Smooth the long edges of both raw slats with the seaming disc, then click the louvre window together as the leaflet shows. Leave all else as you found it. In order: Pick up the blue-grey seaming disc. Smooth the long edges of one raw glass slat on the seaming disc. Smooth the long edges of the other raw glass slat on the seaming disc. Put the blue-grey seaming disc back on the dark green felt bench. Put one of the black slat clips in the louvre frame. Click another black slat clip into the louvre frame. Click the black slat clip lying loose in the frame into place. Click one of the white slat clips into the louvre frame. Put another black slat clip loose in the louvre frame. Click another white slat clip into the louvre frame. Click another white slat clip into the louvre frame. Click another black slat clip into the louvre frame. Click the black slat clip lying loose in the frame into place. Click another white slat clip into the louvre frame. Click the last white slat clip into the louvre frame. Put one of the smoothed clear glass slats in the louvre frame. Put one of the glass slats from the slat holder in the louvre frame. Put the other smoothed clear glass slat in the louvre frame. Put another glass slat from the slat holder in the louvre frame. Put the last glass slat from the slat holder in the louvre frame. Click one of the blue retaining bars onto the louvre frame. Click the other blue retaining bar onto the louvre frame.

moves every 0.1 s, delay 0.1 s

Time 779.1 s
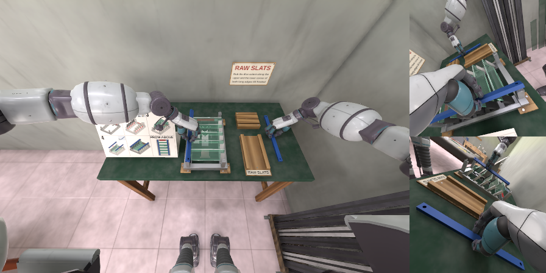C555 R605678378495600500400495500016t519538653i533574654m508574654e646579283 L474651352492600498401492486007t519453651i534429654m509422655e358557303 E500554

L499517501
L499519501
L499520501
L498519501
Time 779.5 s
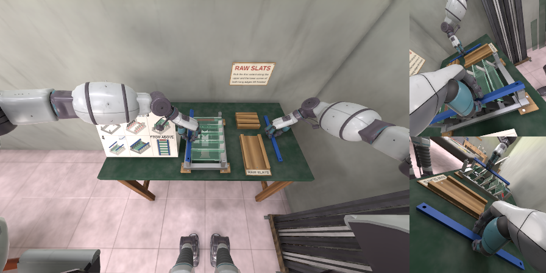C554 R605678378495600500400495500016t519538653i533574654m508574654e646580284 L474651353492600499401492486008t519455651i534431654m509423654e359557304 E500554

L498515501
L498510501
L498505501
L499502501
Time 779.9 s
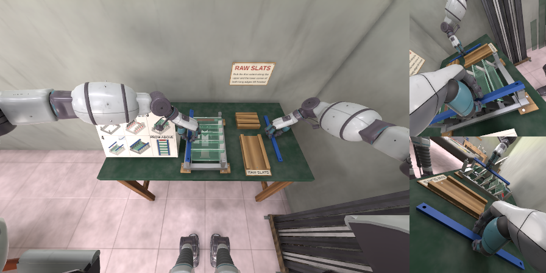C555 R605678378495600500400495500016t519538653i533574654m508574654e647579283 L474651352492600498401492486008t519455651i533430654m509423654e358557303 E500554

L499501501
hold
hold
L500505501
L500509501e503500502
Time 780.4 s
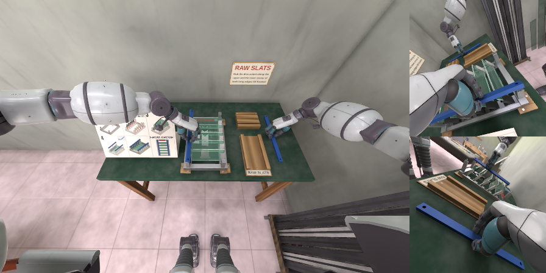C555 R605678377495600500400495500016t520538653i533574654m508574654e647579283 L474651352491600498401491486007t519453651i534429654m509422655e358557303 E500554

L499513501
L499516501
L499520501
L499523501
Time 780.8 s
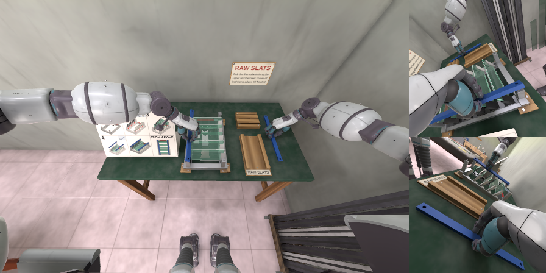C555 R605678378494600500400494500016t519538653i533574654m508574654e646580284 L474651353492600499401492486007t519454651i534430654m509423654e359557304 E500554

hold
hold
L498519501
L498515501
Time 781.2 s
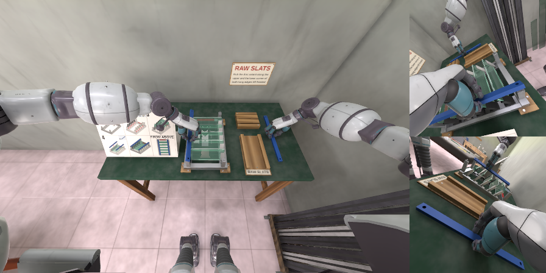C554 R605678378494600500400494500016t519538653i533574654m508574654e646580285 L474652354492600499401492486008t519456652i533431653m509423653e359557305 E500554

L498511501
L498508501
L499504501
L499501501
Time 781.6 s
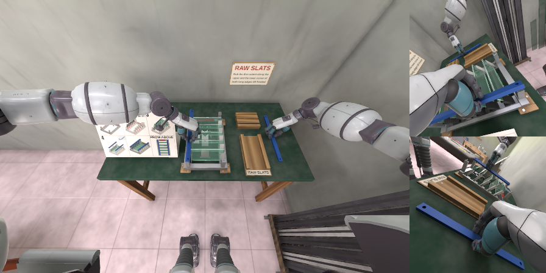C555 R605678378495600500400495500016t519538653i533574654m508574654e647579283 L474651352492600498401492486008t519455652i533431654m509423654e358557303 E500554

L499501501
hold
hold
L500498501
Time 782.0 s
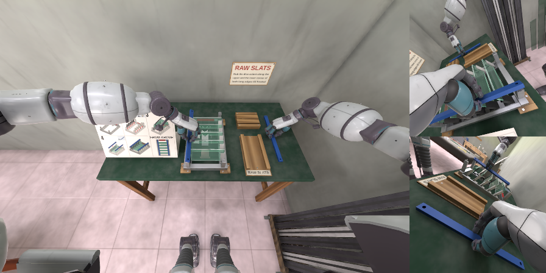C555 R605678377494600500400494500016t520538653i533574654m508574654e647579283 L474651352491600498401491486007t519453651i534429654m509422655e358557303 E500554

L500495501
L500492501
L500493500t505478491i497515494m499516492e500493501
L500496500
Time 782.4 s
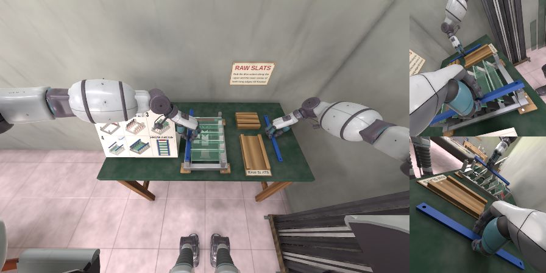C555 R605678377494600500400494500016t520538653i533574654m508574654e647579283 L474648352491600498401491486007t519453651i534429654m509422655e358556303 E500554

hold
hold
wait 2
L500503500
hold
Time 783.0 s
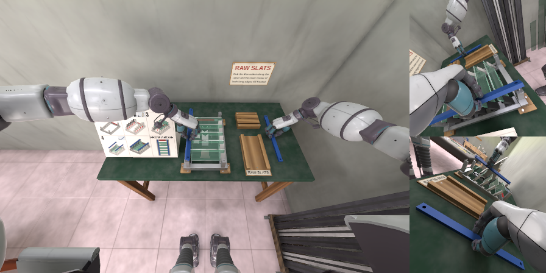C555 R605678377494600500400494500016t520538653i533574654m508574654e647579283 L474647352491600498401491486007t519453651i533429654m509422655e358554303 E500554

L500503500
hold
hold
hold
L501502500501499502500
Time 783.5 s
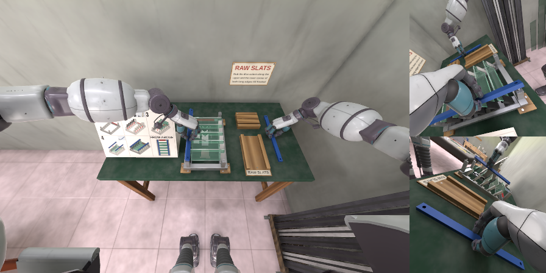C555 R605678377494600500400494500016t520538653i533574654m508574654e647579283 L474648352491600498401491486007t519453651i533429654m509422655e358555303 E500554

L502502500503499503500
L502503501
L501504500501500501500t505479492m499517492
L500506500
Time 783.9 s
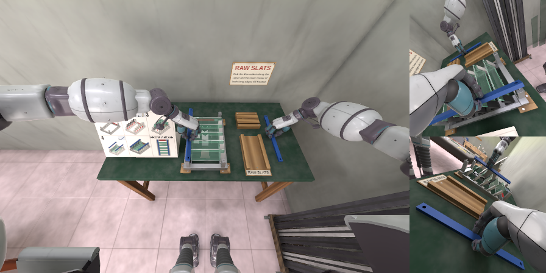C555 R605678377494600500400494500016t520538653i533574654m508574654e647579283 L474648352488599500402489485007t519453651i533429654m509422655e358554304 E500554

L501507500
L501507501
L501507501
hold
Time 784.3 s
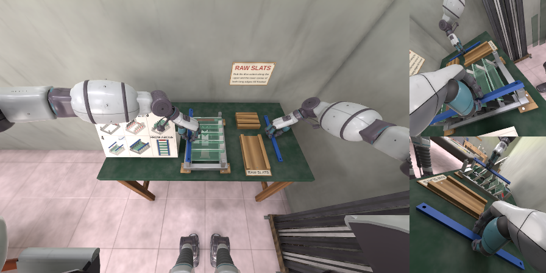C555 R605678378495600500400495500016t520538653i533574654m508574654e647579283 L474650352488599501402488485007t519453651i533429654m509422655e359555304 E500554

L499506501
hold
hold
L498500501
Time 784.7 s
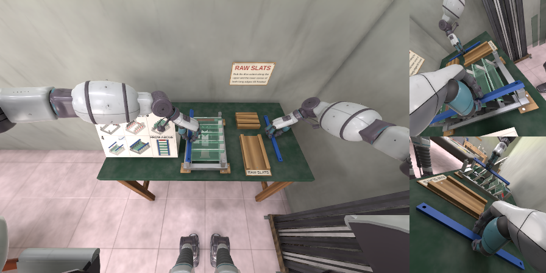C555 R605678378494600500400494500016t520538653i533574654m508574654e646579283 L474651352489599500402489485007t519452651i533429654m509422655e359556304 E500554

L498496501
L499493501
L500491501
L500493501
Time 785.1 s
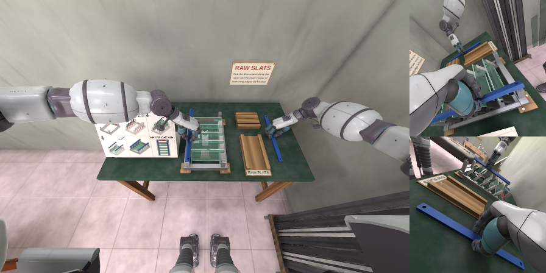C555 R605678377495600500400495500016t520538653i533574654m508574654e647579283 L474648352488599500402489485007t519453651i533429654m509422655e359555303 E500554

hold
hold
Lt505480493m499518491
hold
hold
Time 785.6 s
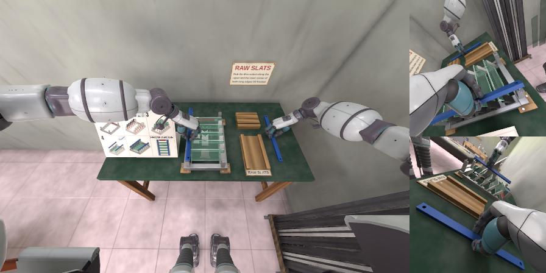C555 R605678377495600500400495500016t520538653i533574654m508574654e647579283 L474648352488599500402488485007t519453651i533429654m509422655e358554303 E500554

hold
L501499501
hold
hold
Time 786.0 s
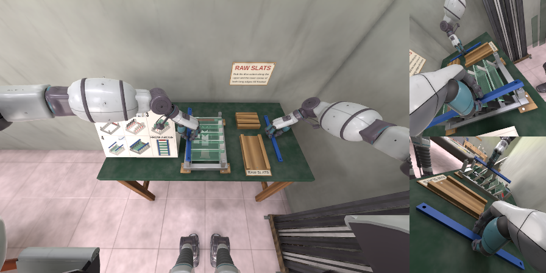C555 R605678377495600500400495500016t520538653i533574654m508574654e647579283 L474647352488599500402488485007t520454652i533429654m509423655e358554303 E500554

hold
L501502501499501502500
L501503502499503504500
L502503502
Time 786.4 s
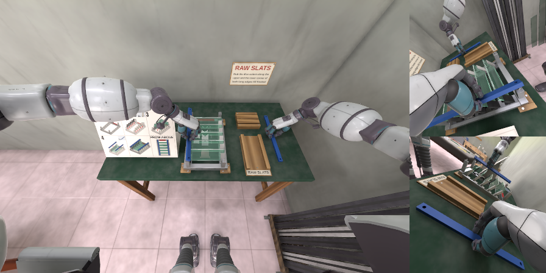C555 R605678378495600500400495500016t520538653i533574654m508574654e647579283 L474648352487599500402487486007t520454652i533429654m509423655e359554304 E500554

L501504501499501501500
L500506500
L500507501e502500502
L500507501
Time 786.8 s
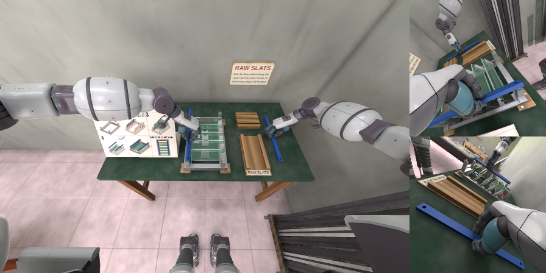C555 R605678377495600500400495500016t520538653i533574654m508574654e647579283 L474650352485599499402485488007t520454652i533429654m509423655e361554306 E500554

L500506501t503478491
L499506501
L499505502
hold
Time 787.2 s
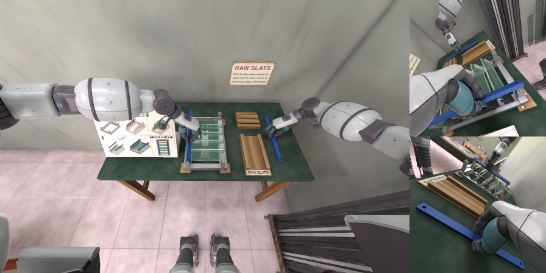C555 R605678378494600500400494500016t520538653i533574654m508574654e646579283 L474650352485599499402485488007t520454651i533429654m509423655e361554306 E500554

hold
L498501502t503479492
L498497502
L498493502
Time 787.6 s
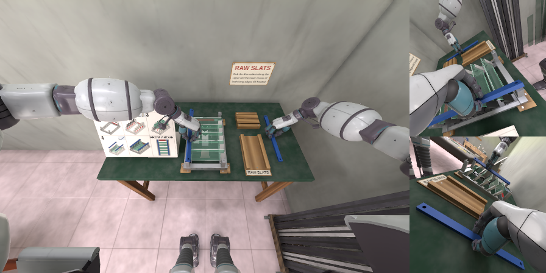C555 R605678377495600500400495500016t520538653i533574654m508574654e647579283 L474650352485599499402485488007t520454651i533429654m509423655e361554306 E500554

L499490502
hold
L501498500
hold
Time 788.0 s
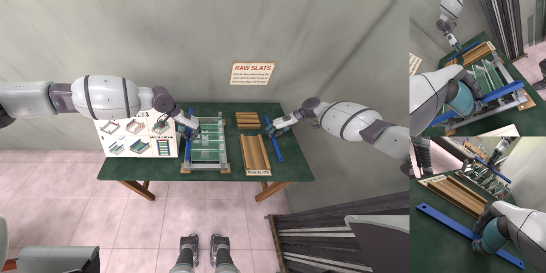C555 R605678377495600500400495500016t520538653i533574654m508574654e647579283 L474647352485599499402485488007t520454651i533429654m509423655e360553306 E500554

hold
L501501502
L501503502499499500500
L501504502
L500505501t502480493m499517491
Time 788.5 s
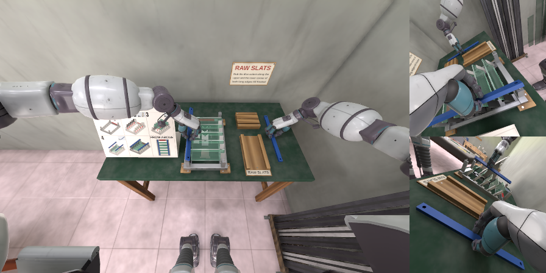C555 R605678377495600500400495500016t520538653i533574654m508574654e647579283 L474648353485599499402485487007t520454651i533429654m509423655e361553306 E500554

L500505500
L500506500
L501507500
L500508501
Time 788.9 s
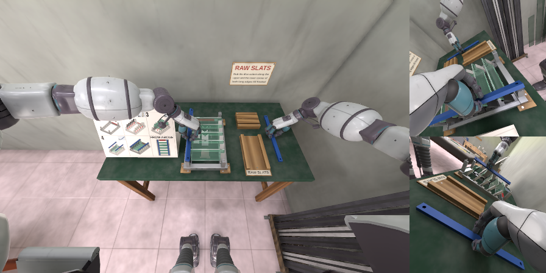C555 R605678377495600500400495500016t520538653i533574654m508574654e647579283 L474649353485599498402485487007t519454652i533430654m509423655e361554306 E500554

hold
L498505502
hold
hold
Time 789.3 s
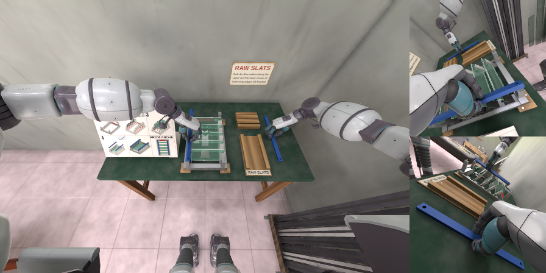C555 R605678378494600500400494500016t520538653i533574654m508574654e646579283 L475650353485599498402485487007t519454652i533430654m509423655e361555306 E500554

L498501502
L498497502
L498493502
L499491502t505475491i498513495m499514494
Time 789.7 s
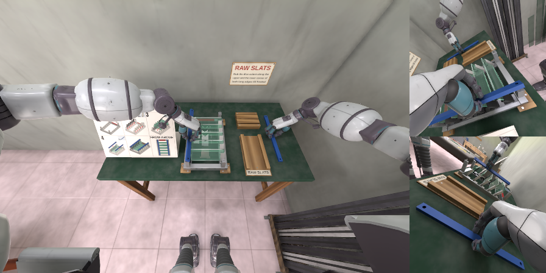C555 R605678377495600500400495500016t520538653i533574654m508574654e647579283 L474650352485599498402485487007t519454652i533430654m509423655e361555306 E500554

L500493501
Le501495502
hold
Lt505478491i497515494m498516492
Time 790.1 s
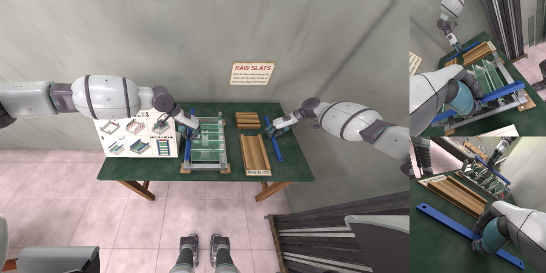C555 R605678377495600500400495500016t520538653i533574654m508574654e647579283 L474647352485599498402485487006t519452651i534429655m510422656e361553306 E500554

L501500501
L506497500501500497500
L511496500501499493500
L517498499501499490500
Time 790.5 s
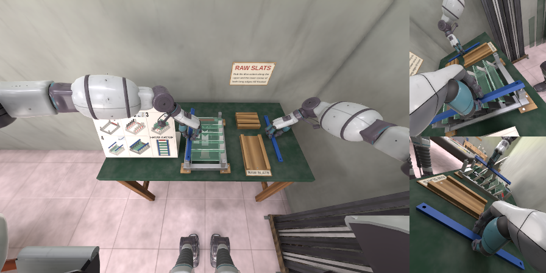C555 R605678377495600500400495500016t520538653i533574654m508574654e647579283 L476646352489599499402489486006t519452651i534429655m510422656e360554305 E500554

L519501499501499488500
L518504499502499489500
L512505500502499492500
L507507499
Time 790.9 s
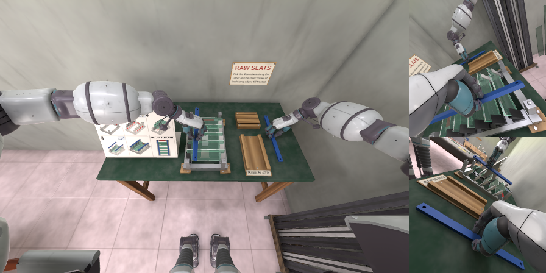C555 R605678377495600500400495500016t520538653i533574654m508574654e647579283 L483647352502600501401502485006t520452651i534429655m510422656e359558304 E500554

L503509500500500498500
L501510500
L500509501t504484494i498511496m499513494
L500506501t501494498i499504499m500504498
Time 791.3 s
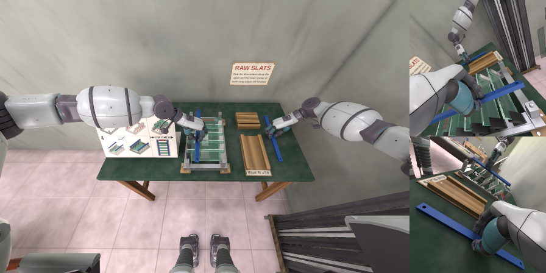C555 R605678377495600500400495500016t520538653i533574654m508574654e647579283 L484650352505600501401505485006t520452651i534429655m510422656e360561303 E500554

Lt500501500i500499500m500499500
hold
Li500499500m500499500
Lt500501500i500498500m500498500
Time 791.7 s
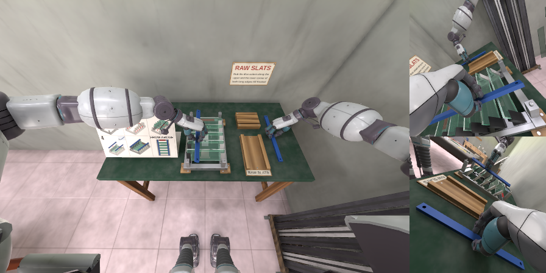C555 R605678377495600500400495500016t520538653i533574654m508574654e647579283 L484651352505600501401505485009t519454652i534428655m510421656e360562303 E500554

Lt500503500i500496500m500496500
Lt501509501i500490500m500494500
Lt502514501i500485499m499493499
Lt502515501i500486500m499493499
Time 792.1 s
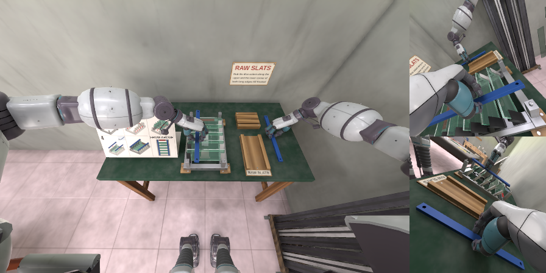C555 R605678377495600500400495500016t520538653i533574654m508574654e647579283 L484651352505600501401505485021t520460652i534421655m510416656e360562303 E500554

L501500501t501509501i500493500m500496499
Li500499501m500499500
Lm500501500
Li500501500
hold
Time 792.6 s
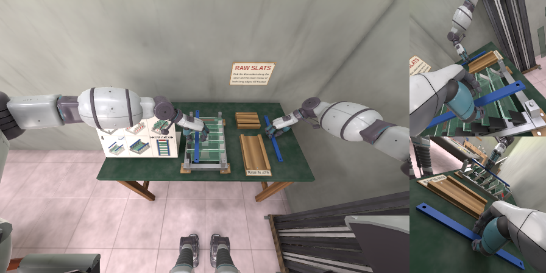C555 R605678377495600500400495500016t520538653i533574654m508574654e647579283 L484651352505600501401505485039t521472653i534412655m509412655e360562303 E500554

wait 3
L500501508500503500500
L500501516500506500500e508499508
L501500520500507500500
L501501519500507501500
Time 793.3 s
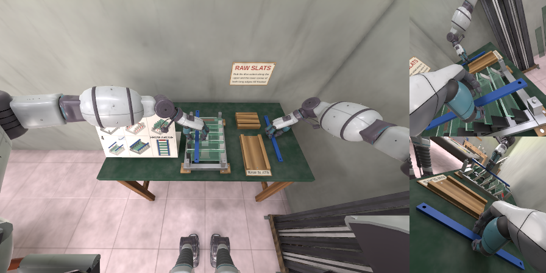C555 R605678377495600500400495500016t520538653i533574654m508574654e647579283 L484651356505600501401505490039t521472653i534412655m509412655e362562306 E500554

L501504514500505501500
L500506509500503501500
L500508505
L500509502500501500500
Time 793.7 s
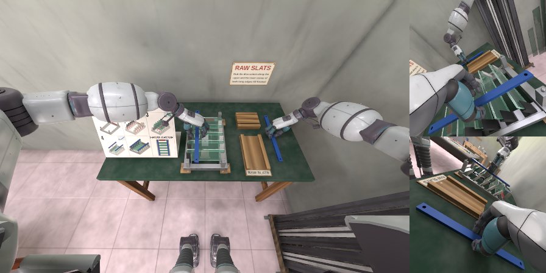C555 R605678377495600500400495500016t520538653i533574654m508574654e647579283 L484652361504600501400504497039t521472653i534412655m509412655e365564308 E500554

hold
L500503500
hold
Lt500496500i500504500m500504500
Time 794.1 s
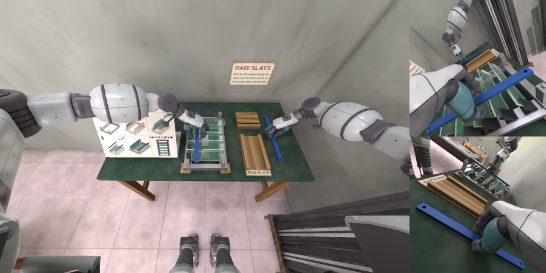C555 R605678377495600500400495500016t520538653i533574654m508574654e647579283 L484654361504600501400504497039t521472653i534412655m509412655e365565307 E500554

Lt500494500i500505500m500505500
Li500505500m500505500
Lt500495500i500505500m500505500
Lt500496500i500505500m500505500
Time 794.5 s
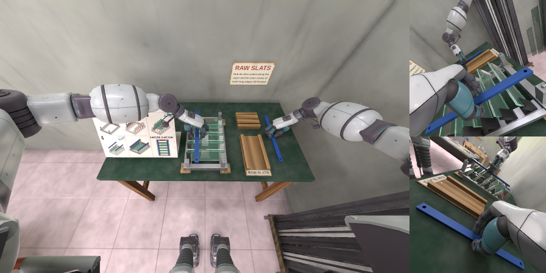C555 R605678377495600500400495500016t520538653i533574654m508574654e647579283 L484654361504600501400504497030t521467653i534417655m509417655e365565307 E500554

Lt500496500i500505500m500505500
Lt500495500i500505500m500505500
Lt500495500i500506500m500506500
Lt500497499i500502499m500502499
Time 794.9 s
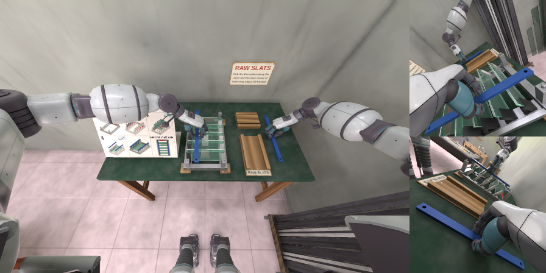C555 R605678377495600500400495500016t520538653i533574654m508574654e647579283 L484654361504600501400504497019t521462654i534423655m509423655e365565307 E500554

Lt501489496i499505498m500505497
Lt502480494i498508497m499508496
Lt502478493i498509497m499509496
L501500501i498510497m499510496
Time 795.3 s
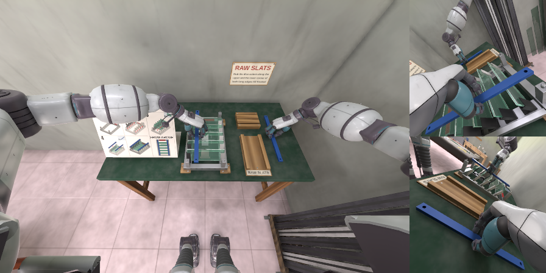C555 R605678377495600500400495500016t520538653i533574654m508574654e647579283 L484655360504600501400504497017t522461653i534424654m509423654e365565307 E500554

hold
hold
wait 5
L490490501
L480482500500502501500
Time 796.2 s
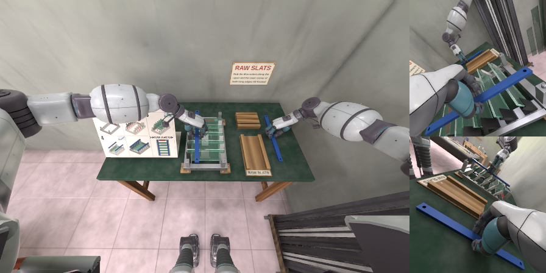C555 R605678377495600500400495500016t520538653i533574654m508574654e647579283 L484654360504600501400504497016t521460653i533424655m509424654e365565307 E500554

L473484501e484488487
L475495500499502501500
L483500501
hold
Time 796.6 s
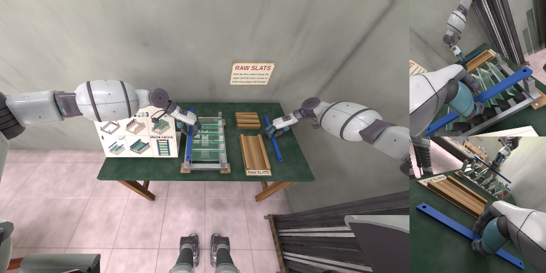C555 R605678378495600500400495500016t520538653i533574654m508574654e647579283 L474649361503600500400503500016t521460653i533424655m509424654e359561303 E500554

L500500501
hold
hold
hold
L500502501501501501500
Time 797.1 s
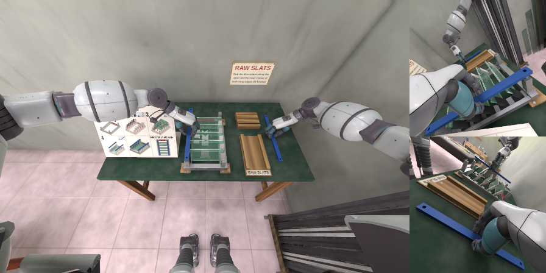C555 R605678377495600500400495500016t520538653i533574654m508574654e647579283 L473650360503600500400503500016t521460653i533424655m509424654e359562302 E500554

L501504501
L501505500
Rt500520494i499490497m500490496 L501505500
L500505501
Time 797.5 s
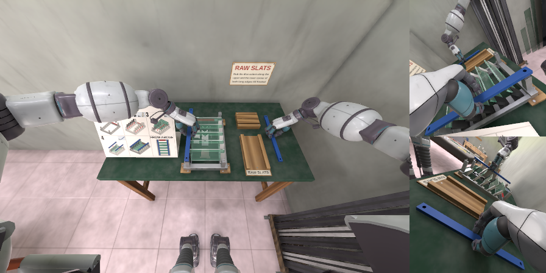C555 R605678377495600500400495500016t520538653i533574654m509574654e647579283 L473651360502600501400502501016t521460653i533424655m509424654e359562302 E500554

L500506501
L500507501
L501507500
hold
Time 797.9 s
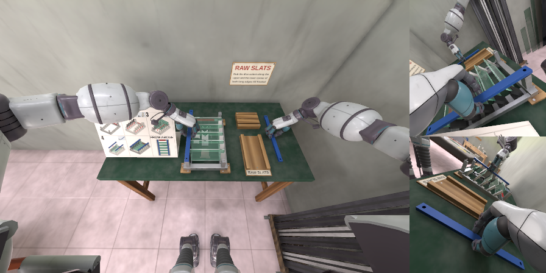C555 R605678377494600500400494500016t520538653i534574654m509574654e647579283 L473654360502600501400502501016t521460653i533424655m509424654e360564302 E500554

hold
hold
L500504501t501479493i499511496m499511495
L500508501t501477492i499512496
L500511501
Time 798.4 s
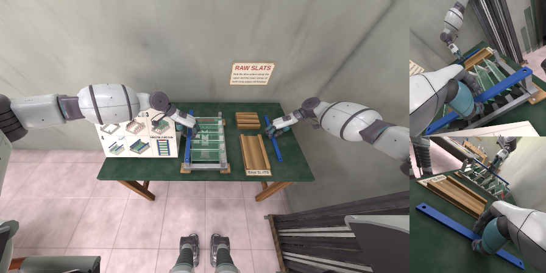C555 R605678378494600500400494500016t520538653i534574654m509574654e647579283 L473654361502600501400502501016t521460653i533424654m509424654e360564302 E500554

L500513501
L499514501t503476492
L499512501
L499508501
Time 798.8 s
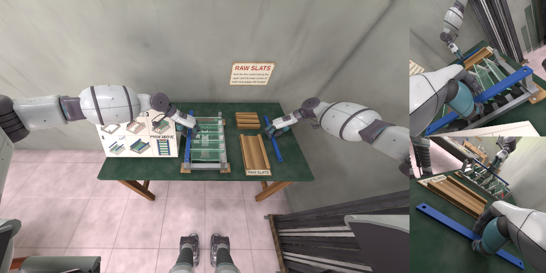C555 R605678378494600500400494501016t519538653i534574654m509574654e646580284 L474655361502600502400502501016t521461653i534425654m509424653e360565303 E500554

L499504501e501498502
L500499501e500496502
Rt502521494 L500496501
L500496501
